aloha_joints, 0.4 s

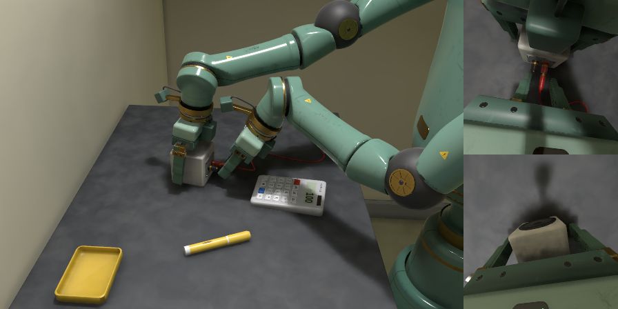R joints 61 -19 -6 20 146 86 7, 595 -48 33, 14 -3 -99, -19 -98 0, 110. L joints 31 -6 -47 77 22 -89 64, 509 -41 36, 52 -9 -85, -19 -98 -1, 36. Torso joints 425. Base. Camera 412 760 570, 9 -84 -53, -99 -12 1
[0.536, -0.111, -0.813, 1.339, 0.387, -1.556, 1.111, 0.33, 1.063, -0.326, -0.102, 0.349, 2.541, 1.499, 0.125, 1.00, 0.425, 0.000, 0.000, 0.000]

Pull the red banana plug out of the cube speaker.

[0.537, -0.112, -0.813, 1.338, 0.387, -1.555, 1.111, 0.33, 1.058, -0.326, -0.103, 0.358, 2.539, 1.506, 0.122, 0.59, 0.425, 0.000, 0.000, -0.001]
